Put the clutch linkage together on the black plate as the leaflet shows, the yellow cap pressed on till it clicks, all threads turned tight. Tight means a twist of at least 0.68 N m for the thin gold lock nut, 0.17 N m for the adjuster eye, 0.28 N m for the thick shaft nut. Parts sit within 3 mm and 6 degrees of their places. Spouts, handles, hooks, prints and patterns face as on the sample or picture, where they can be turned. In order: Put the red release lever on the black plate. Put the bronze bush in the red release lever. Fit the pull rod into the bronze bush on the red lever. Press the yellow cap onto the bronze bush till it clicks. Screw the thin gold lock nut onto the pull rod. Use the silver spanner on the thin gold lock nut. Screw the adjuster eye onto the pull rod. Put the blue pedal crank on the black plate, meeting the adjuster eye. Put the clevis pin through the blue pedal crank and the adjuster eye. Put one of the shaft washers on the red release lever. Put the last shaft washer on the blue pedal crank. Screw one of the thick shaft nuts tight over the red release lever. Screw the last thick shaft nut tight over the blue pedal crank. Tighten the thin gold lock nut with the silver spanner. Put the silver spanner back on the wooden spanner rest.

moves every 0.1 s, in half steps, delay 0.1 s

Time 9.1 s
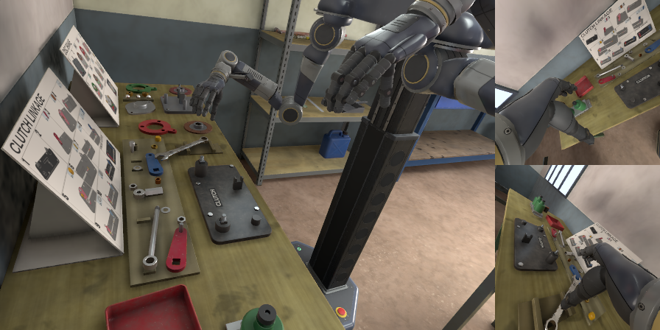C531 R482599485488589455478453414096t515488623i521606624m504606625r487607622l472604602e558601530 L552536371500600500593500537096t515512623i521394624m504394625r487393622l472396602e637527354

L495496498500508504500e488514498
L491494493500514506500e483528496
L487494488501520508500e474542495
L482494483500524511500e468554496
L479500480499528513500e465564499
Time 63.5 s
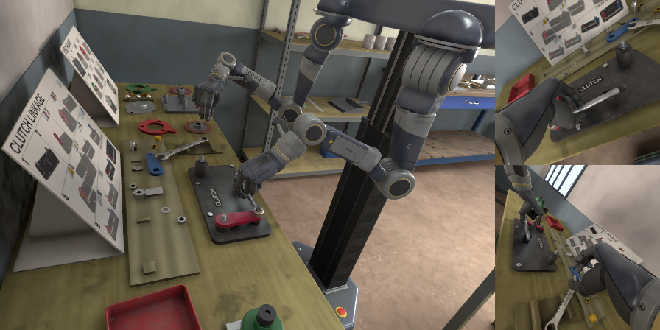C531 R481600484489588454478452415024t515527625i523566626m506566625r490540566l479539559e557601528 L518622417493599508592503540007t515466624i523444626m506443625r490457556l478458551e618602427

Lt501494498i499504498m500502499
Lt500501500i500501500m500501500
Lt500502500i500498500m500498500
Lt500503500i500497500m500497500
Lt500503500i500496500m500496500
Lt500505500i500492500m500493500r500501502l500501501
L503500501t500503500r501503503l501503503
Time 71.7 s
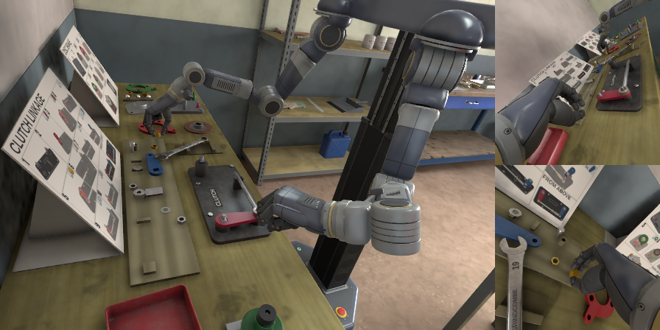C531 R440621491500600500404500472013t515533624i524561626m506561625r490542556l478542551e535593525 L527601365461588526573547451004t515463625i524444626m506444626r490460566l478461560e600596395

R523430478500488500500
R533440465500486500500
R544458454499486498500
R554478443499486498500
R562492436500488500500
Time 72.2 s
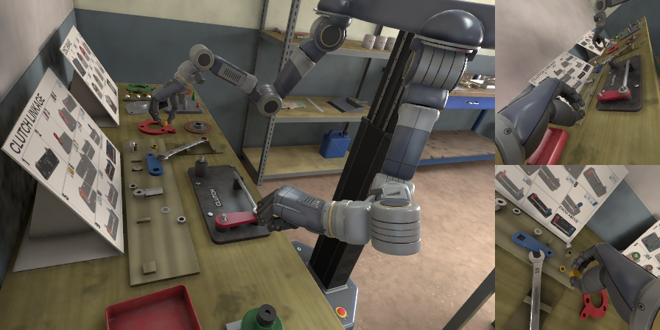C531 R450607480500600499408500460013t515533624i524561626m506561625r490542556l478542551e534593523 L527601365461588526573547451004t515463625i524444626m506444626r490460566l478461560e600596395

R565498432500488500500
R565498432500486500500e514508492
R563498431499486498500
R563500433499486498500
R563498433498486501500
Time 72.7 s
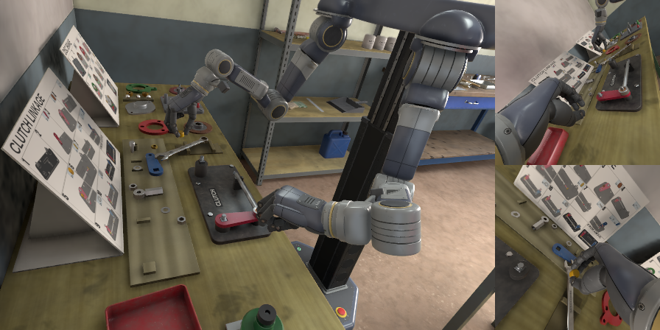C531 R468607461500600500414500449013t515533624i524561626m506561625r490542556l478542551e539595520 L527601365461588527573547451004t515463625i524444626m506444626r490460566l478461560e600596395

R565498432498488501500
R565498432500488500500
R565500432500486500500t501514496r500501500
R563500433499486498500
R563498433499486498500
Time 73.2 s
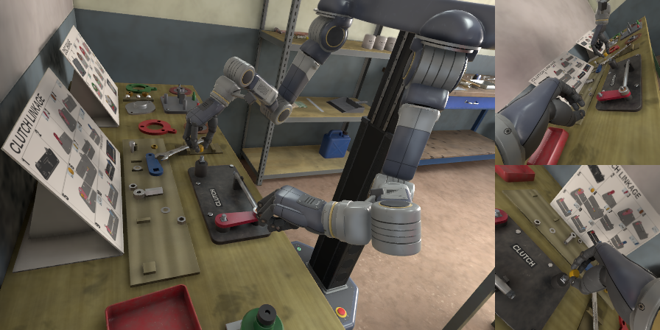C531 R485607442500600499421500438013t514533624i523561626m506561625r490543556l478542551e541596515 L527601364461588526573547451004t515463625i524444626m506444626r490460566l478461560e600596395

R563498431500486500500
R563498431498488501500
R563498433498488501500
R566498434500486500500
R563498433500486500500
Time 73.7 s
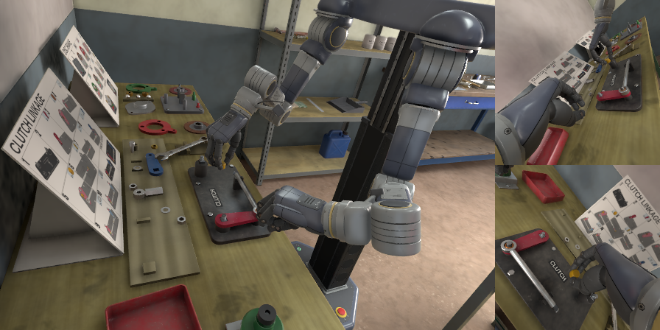C531 R503607422500600500430500429013t514533624i523560626m506561625r490543556l478542551e540594507 L527601364461588527573547451004t515463625i524444626m506444626r490460566l478461560e600596395

R563498433497486499500e486484465
R563500433497488499500
R562502436500488500500
R558506442500488500500
R550508449498488501500
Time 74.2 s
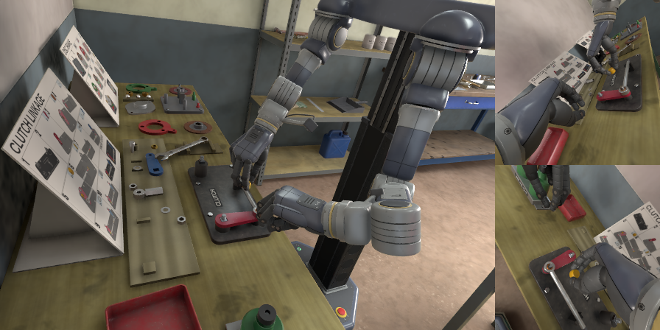C531 R520608404500600500439500421013t514533624i523560626m506561625r490543556l478542551e538590497 L527601364461588527573547451004t515463625i524444626m506444626r490460566l478461560e600596395

R536510466498492501500
R522508480500496500500
R510504492
hold
hold
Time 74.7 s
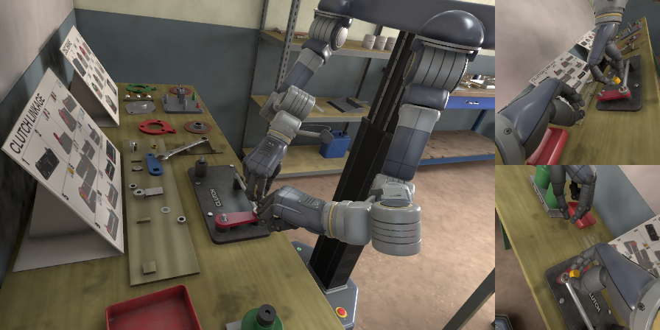C531 R525610398500600500442500419013t514533624i523560626m506561625r490543556l478542551e538588493 L527601364461588527573547451004t515463625i524444626m506444626r490460566l478461560e600596395

hold
hold
R503506503498498501500
R506514504
R506520504498500501500
R503522503
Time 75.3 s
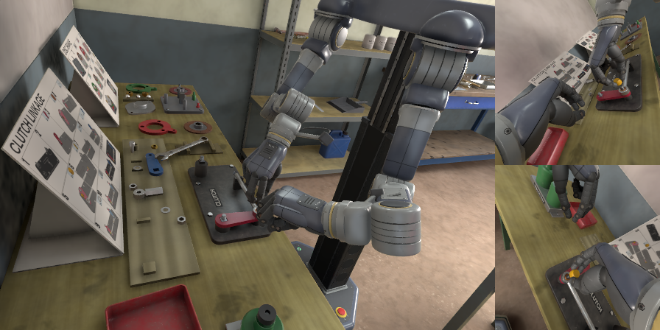C531 R526613398500600499443499418013t514533624i523560626m506561625r490543556l478542551e540590494 L527601364461588527573547451004t515463625i524444626m506444626r490460566l478461560e600596395

R503518503
R502510504
R502506504
hold
hold
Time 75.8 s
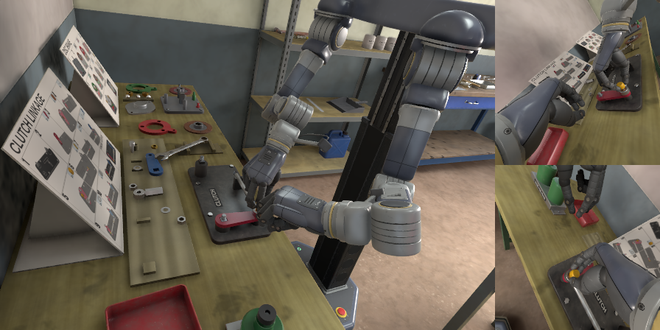C531 R526616398500600498442499418013t514533624i523560626m506561625r490543556l478542551e540591495 L527601364461588527573547451004t515463625i524444626m506444626r490460566l478461560e600596395

hold
R501502502
R501506502
hold
hold
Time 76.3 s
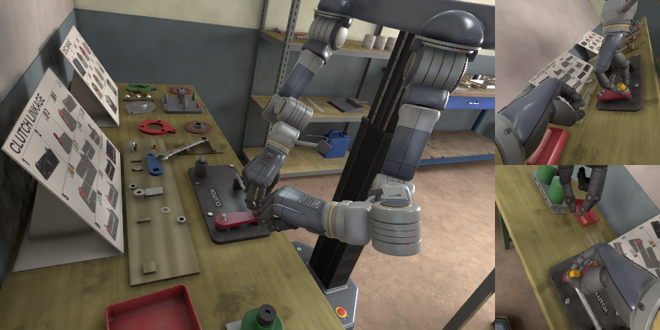C531 R526617398500600499442499418013t514533624i523560626m506561625r490543556l478542551e541591496 L527601364461588527573547451004t515463625i524444626m506444626r490460566l478461560e600596395

Rt503515495i498490496m501494498
hold
Rt502511497i499492498m500496499
Rt501504499i500497499m499498499
Rt500499500i500501500m499500500
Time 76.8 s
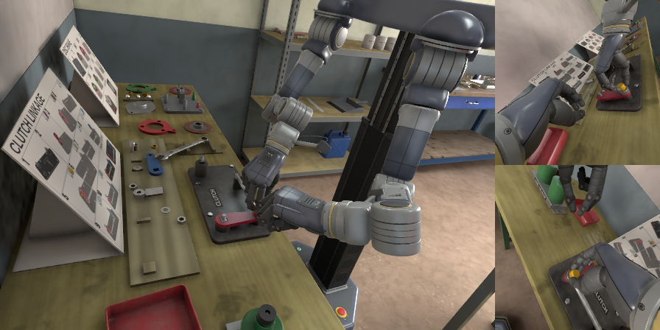C531 R526617398500600499442499418013t514533624i524561626m506562625r490543556l478542551e541591496 L527601364461588527573547451004t515463625i524444626m506444626r490460566l478461560e600596395

Rt500498500i500502500m500502500
Rt500497500i500504500m500504500
Rt500496500i500504500m500505500
Rt501494500i500506500m500507500r500499502l500498504
Rt501496500m500503500r500498506l500499503
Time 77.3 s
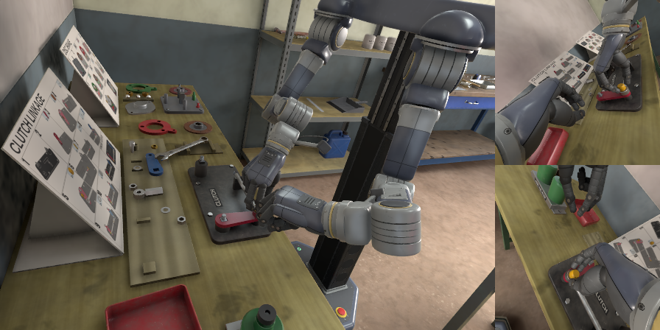C531 R526617398500600498442499418024t514528625i524566626m506567625r490543556l478541551e541591496 L527601364461588527573547451004t515463625i524444626m506444626r490460566l478461560e600596395

Rr500499504l501498506
Rr500499503
Rr500498503l500500503
Rr500498504l500500502
Rl500500502
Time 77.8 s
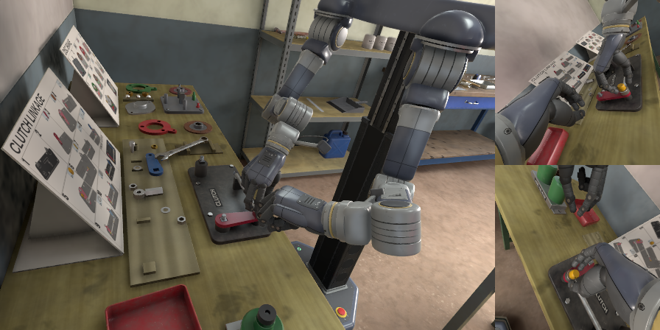C531 R526617398500600498442499418028t515525625i524569626m506568625r490539563l478540557e541591496 L527601364461588527573547451004t515463625i524444626m506444626r490460566l478461560e600596395

hold
Rm501500500r500501501
Rr500501501 L502498504
R502492504l500500501 L502500510497504497500
R502484504 L501504519492508497500
R494476511499502503500 L498506533487514495500
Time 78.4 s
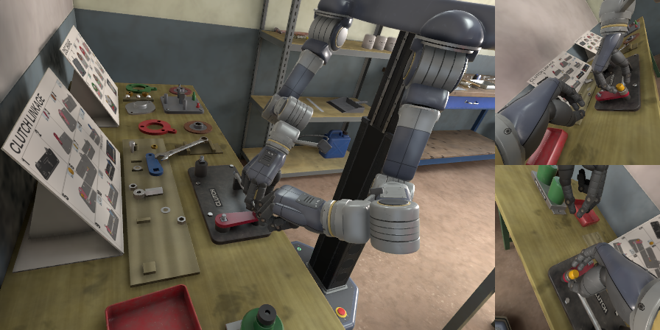C531 R526615398500600498442499418028t515525625i524569626m507568625r490540566l478539560e540591495 L527601366463589525572545447004t515463625i524444626m506444626r490460566l478461560e600596395

R485470521497504503500 L497510545485520491500
R471468540495508504500 L498512553482526488500
R458472556494512507500 L498514559481528486500
R447478567492514507500 L497514562481530486500
R440482574492516507500 L497514562481530486500
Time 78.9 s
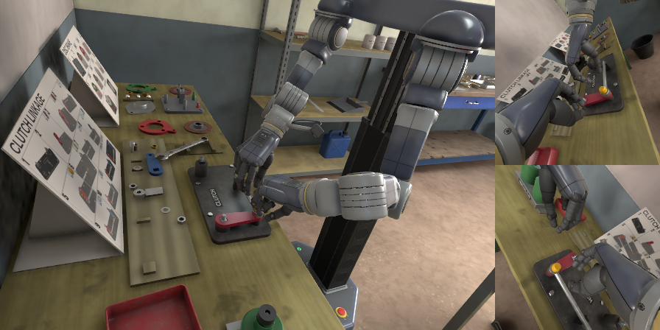C531 R516608409494600494436492424028t515525625i524569626m507568625r490540566l478539560e542594503 L526605380479596517561527425004t515463625i524444626m506444626r490460566l478461560e599596396

R439484577491518510500 L498514559481530486500
R439484579491518510500e525518550 L498514559483528485500
R439484579491518510500 L499514556485526485500
R440484576493516509500 L499512550486526486500
R446486570492514507500 L499508539489520489500
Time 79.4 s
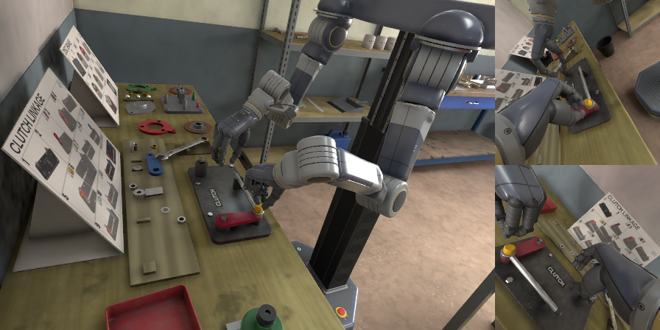C531 R499604430484598487426480436028t515525625i524569626m507568625r490540566l478539560e550599516 L526610394495600505541506409004t515463625i524444626m506444626r490460566l478461560e595595396

R451486561492514507500 L500506526493512494500
R466490544496510506500 L502502514498506496500
R479494528497506503500
R492498512 L500498500500500500500
R499498503500502500500
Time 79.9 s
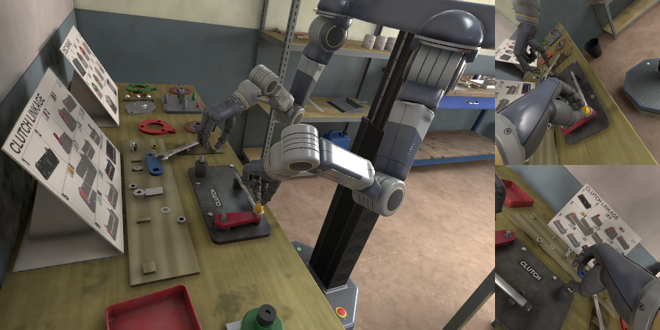C531 R490601440480597484422474443028t515525625i524569626m507568625r490540566l478539560e555601520 L526611398499600502535502406004t515463625i524444626m506444626r490460566l478461560e594595396

hold
hold
L502504504
L502510504
L501516502
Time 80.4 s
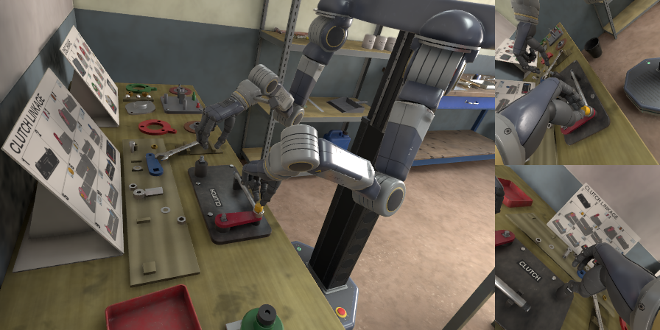C531 R490601440479597484421474444028t515525625i524569626m507568625r490540566l478539560e555601520 L526611398499600502535502406004t515463625i524444626m506444626r490460566l478461560e594595396

L499518503
L501518502
L503516501m500499500
R501500502 L502520499
L501524497m500497502
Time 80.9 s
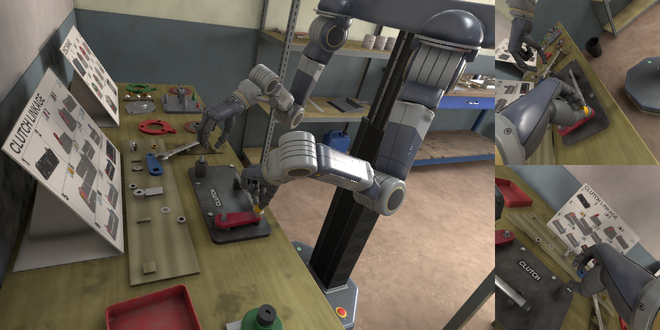C531 R490601440479597484421474444028t515525625i524569626m507568625r490540566l478539560e555600520 L525614398498600502535503406003t515463625i524444626m506447623r490460566l478461560e595596397

L503528497t500499500m500496503
L503532497
L503534497i500501500
L503536497t500498499m501495505
Lm501494506
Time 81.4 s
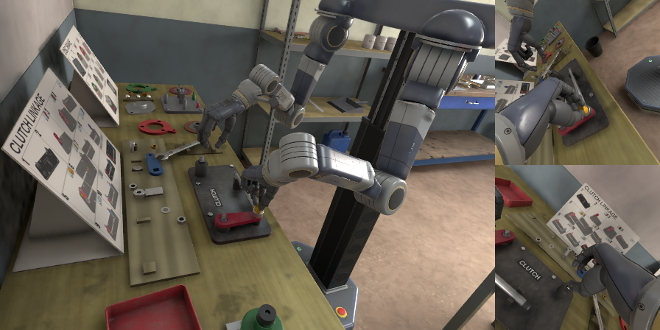C531 R490601441479597484421474444028t515525625i524569626m507568625r490540566l478539560e555600520 L526615398497600502535503406003t515463624i524444626m506446622r490460566l478461560e595596398

L501536497i499501499
Li499502499m500492505
L503536497t500494498i499504498m500496503r500500499l501500499
R498500496 Lt500492498i499505499m500497503r500500498l501499498
L501536497m500498503r500500497l501500497
L501538497l500500498
Lt501494499r500499498
Ll500499499
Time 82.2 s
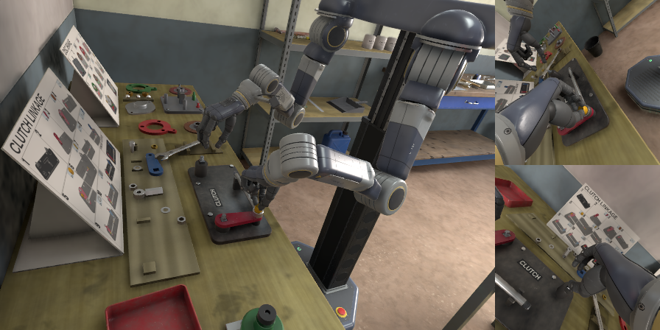C531 R490601441479597484421474444028t515525625i524569626m507568625r490540566l478539560e555601520 L526615398497600502535502406002t515462624i524444626m506446621r490460563l479461557e595596398

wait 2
Rt500499500i500501500m500499500
Rt500491502i499511502m499493496
Rt500478501i496524501m498479477
Rt500468499i493531498m499477461
Rt500471497i493526496m499486459 L501538497
Rm500496473
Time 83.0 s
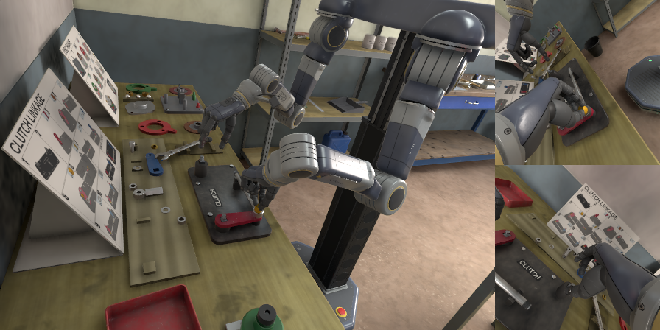C531 R490601441479597484421474444048t515506626i521590627m505549604r490540566l478539560e555601520 L526615398497600502535502406002t515462624i524444626m506446621r490459562l479460556e595596398

Ri497506498m501498490
Rm501499494
hold
hold
hold
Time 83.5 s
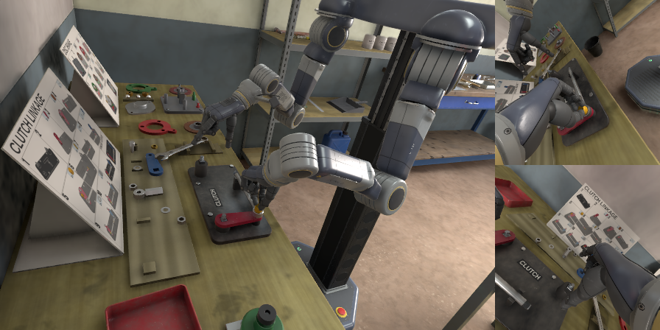C531 R490601441479597484421474444072t515488623i515605624m506544574r490540566l478539560e554601520 L526615398497600502535502406002t515462624i524444626m506446621r490459562l479460556e595596398

R490500502503500501500t501507501i500486502
R480498510505500502500t501511501i500482497 L501536497
R463496521510502503500t500514501i500484496 L501534497
R450496531514502503500t500511497i500487486 L501532497
R441496540517502504500t500511491i501489486 L501528497
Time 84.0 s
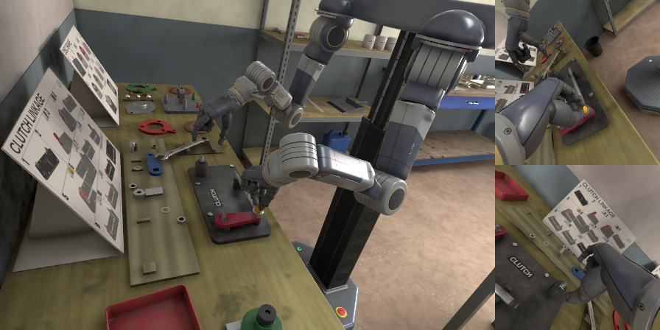C531 R483600446477597491421476443047t515502624i515585619m506544574r490540566l478539560e551600520 L526615398498600502535502406002t515462624i524444626m506446621r490459562l479460556e595596398

R436498544519502503500t501513483i501489489 L501526497
R433500547519502503500i501490495 L501524497r500500499
R434502549519502505500t501511490i501492499 L501520497
R434502549519502505500t501511496 L501518497
R434500549519502505500t500503500i501497499 L502516499
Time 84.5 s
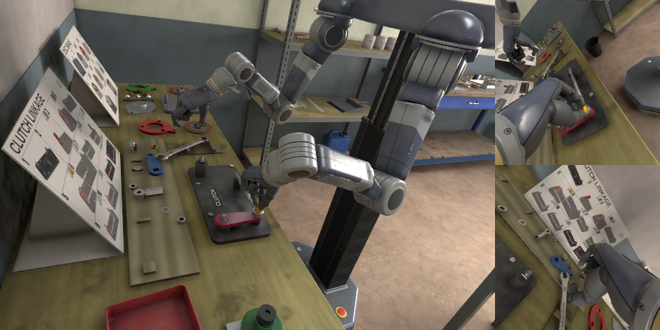C531 R467600458473596507421482441024t517518607i517570608m506544574r490540566l478539560e544597520 L526615398498600502535502406002t515462624i524444626m506446622r490459562l479460556e595596397

R435500548519502505500t500508498i502489496m500500498r500500498l501500498 Ll500500499
R437502547519504505500t500501500i500499500m500499500r500500501l501500500e466482512 L502516499
R439506547519504505500i499502501m500500501r500500501
R442512543519502505500t500501500
R452528535518502506500t500501500 Lr500500499
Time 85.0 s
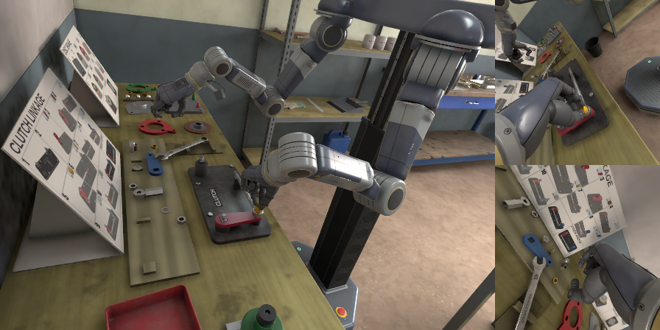C531 R447601474470592526420491440017t517524607i517568608m506544574r490540566l479539560e533592522 L526615398498600502535502406002t515462624i524444626m506446622r490459561l479460555e595596398

R465546525518502506500
R476566516519502505500 Ll500500499
R484576509519502505500
R489576505517502504500
R491566504515502505500
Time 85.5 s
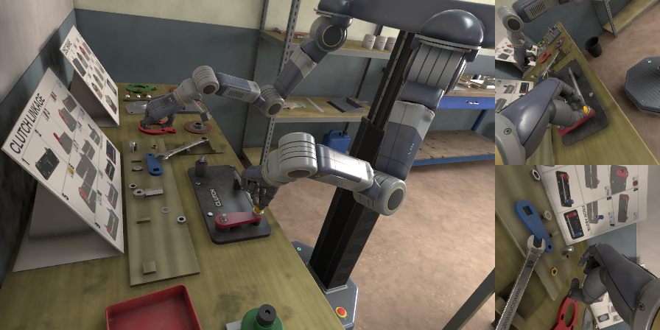C531 R440616479467585541419497441016t517525606i517569608m506544575r490540566l479539560e534592522 L526615398498600502535502406002t515462624i524444626m506446622r490459560l478460554e595596398

R493548503510500504500 Lr499499499
R496530502505500502500
R500514500503500501500
hold
hold
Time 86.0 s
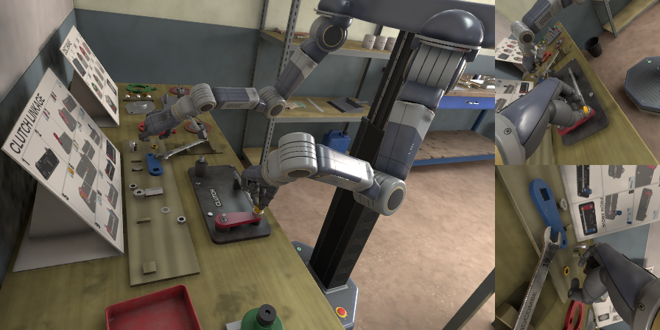C531 R439626480465581547419500441016t517525606i517569608m506544575r490540566l479539560e535593522 L526615398498600502535502406002t515462624i524444626m506446622r490458560l478460554e595596398

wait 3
R499500498
hold
R499500498
hold
hold
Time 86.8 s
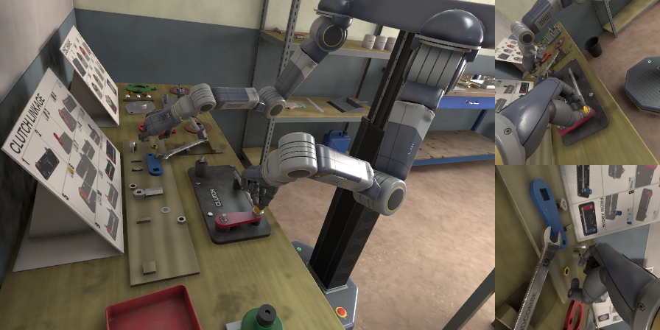C531 R439626479465581547419500441016t517525606i517569608m506544575r490540566l479539560e535593521 L526615398498600502535502406002t515462624i524444626m506446622r490458560l478460554e595596398

R501508497
R499518498
R500524500
R502526499
R502524499
R500520500
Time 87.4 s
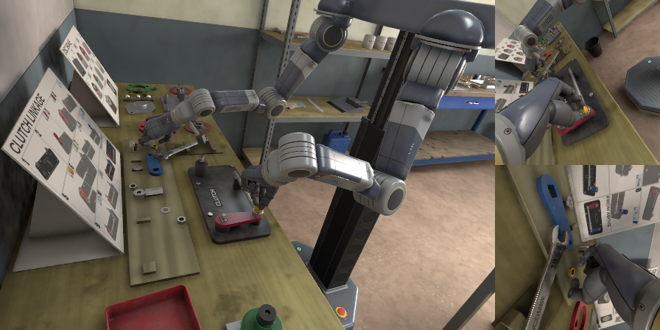C531 R439631479465581547419500441016t517525606i517569608m506544575r490540566l479539560e536594521 L526615398498600502535502406002t515462624i524444626m506446622r490458560l478460554e595596398

R500510500
hold
hold
Rt501505500i501495500
hold
Ri501495500
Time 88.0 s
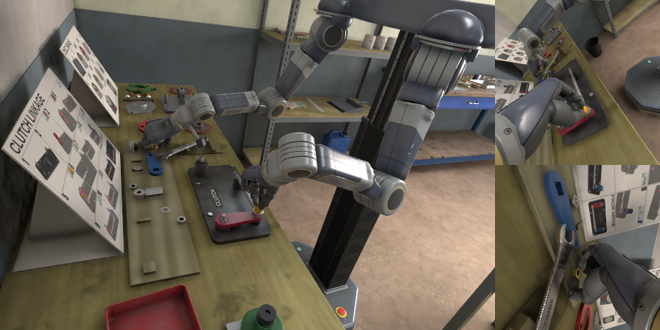C531 R439633479465581547419499441013t517527606i517567608m506544575r490540566l479539560e536594521 L526615398498600502535502406002t515462624i524444626m506446622r490458560l478460554e595596398

Ri500495500
Ri500495500
Rt500501500i501495500
Rt500498500i500499500
Rt500501499i501498499m500500498r500500498l500500499
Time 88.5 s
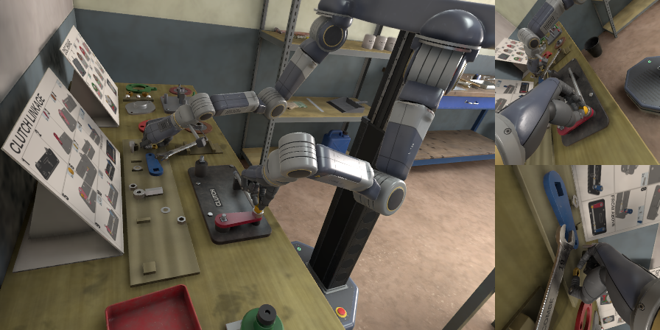C531 R439633479465581547419499441008t518530607i518561608m506544575r490540566l479539560e536594521 L526615398498600502535502406002t515462624i524444626m506446622r490458560l478460554e595596398

Rt500503498i500497498m500500497r500500497l500500497
Rt500505498i500496498
Rm500500497r500500497
Rt500502499m500500497r500500497l500500498
Rt501503499m500500497l500500498
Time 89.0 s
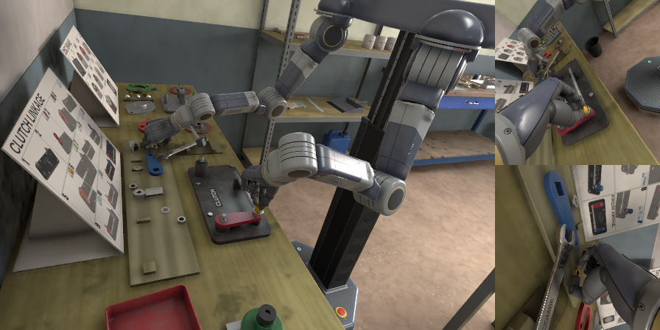C531 R439633479465581547419500441007t518531606i518561608m506544571r490540563l479539557e536594521 L526615398498600502535502406002t515462624i524444626m506446622r490458560l478460554e595596398

Rm500500497r500500497l500501498
Rm500500497l500501498
Rt500502499m500500497r500501498l500501498
hold
Ri501495498m500501498r499501498l500501498
hold
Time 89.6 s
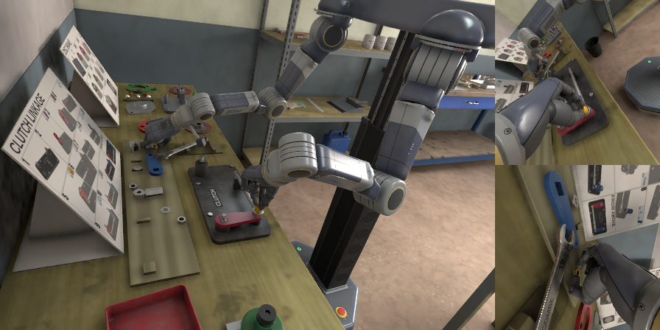C531 R439633479465581547419500441007t518531606i518561608m506545565r490541558l478541553e536594521 L526615398498600502535502406002t515462624i524444626m506446622r490458560l478460554e595596398

hold
R499498498r500501499
R499492498
R500484500r500501500
R502470499495500498500t500501499i500497499m500499501r500500501l501499501
R506454498487500495500m500499502r500500502l501499502
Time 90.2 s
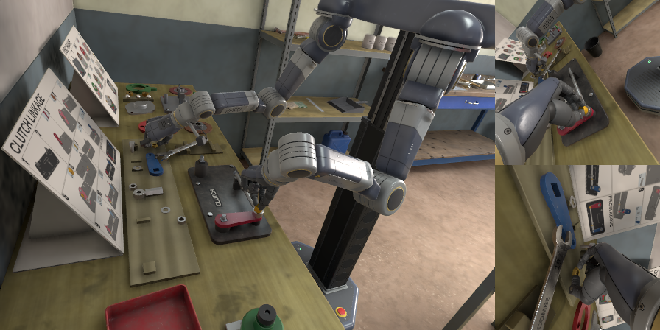C531 R439630479466582547419500441007t518531607i518561608m506545565r490542557l478542552e536594521 L526615398498600502535502406002t515462624i524444626m506446622r490458560l478460554e595596398

R507438497478502494500r500500502
R510424498472502490500m500500502r500500502
R513416499469500487500e484492513
R516414496467500488500e482490514
R523424493464502487500
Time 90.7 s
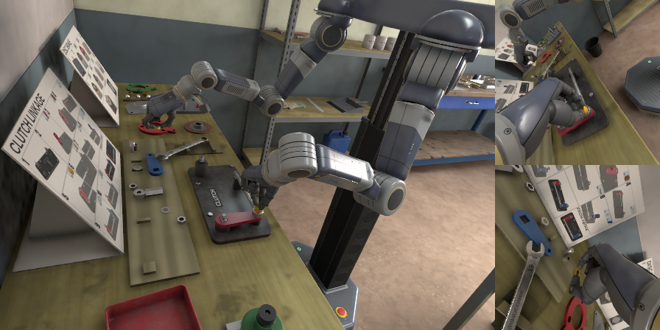C531 R442612478474593525418493443006t518531606i518561608m506544567r490542560l479541554e534593523 L526615398498600502535502406002t515462624i524444626m506446622r490458560l478460554e595596398

R535440486464502487500
R549462478466502486500i501496498
R564482472465502484500t500502498m500500499r500500499
R573492466465500484500t500503498i501494498m500500498l500500499
R576498464466500486500i501495498
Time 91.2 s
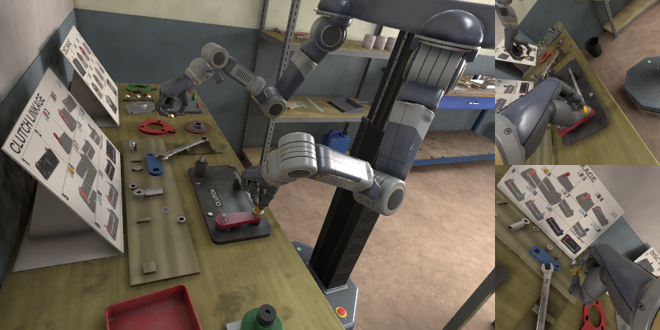C531 R457600471488599490416485448006t518531606i518561608m507544567r490542559l479541554e540595524 L526615398498600502535502406002t515462624i524444626m506446622r490458560l478460554e595596398

R578502464468502485500i501494498r500501499
R578502464467502483500i501495498
R578502464465500484500t499502499i500496498
R576502464465500484500m500500501r500499501l500500501
R576502464465500484500m500500502
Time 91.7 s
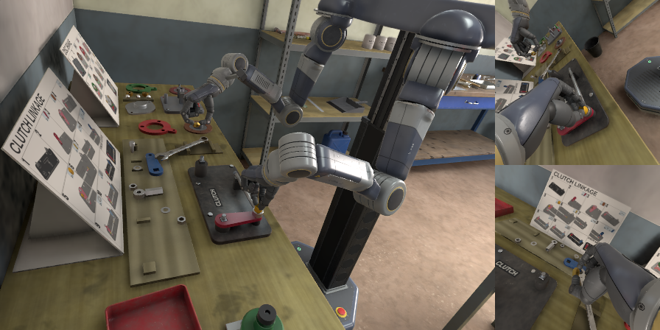C531 R479600460502591459413481455006t518531607i518561608m507544566r490542559l478541553e558601523 L526615398498600502535502406002t515462624i524444626m506446622r490458560l478460554e595596398

R578504464466500486500
R576508464466502486500
R571514467465502484500
R561528471467500483500
R550546475468500485500
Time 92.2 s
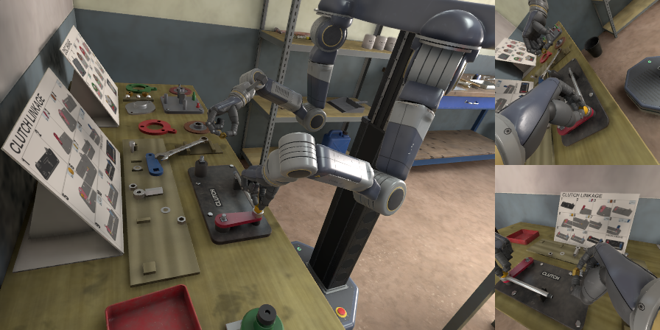C531 R500603450514572432410481462006t518531607i518561608m507544567r490541560l478541554e581602524 L526615398498600502535502406002t515462624i524444626m506446622r490458560l478460554e595596397

R537558480471500486500
R526562485478500489500
R517558489486500493500 L501516497
R509550490492500497500
R504542490
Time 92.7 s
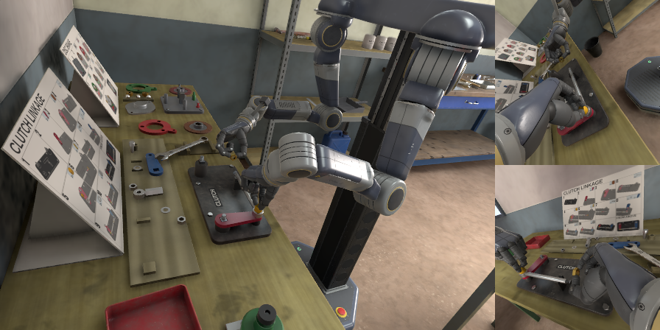C531 R506617446519557420408482465006t518531607i518561608m507544567r490541560l478541554e592600524 L526615398498600502535502406002t515461624i524444626m506446622r490458560l478460554e595596397

R504536490
R503528492
R502518495
R502510495
R501504497
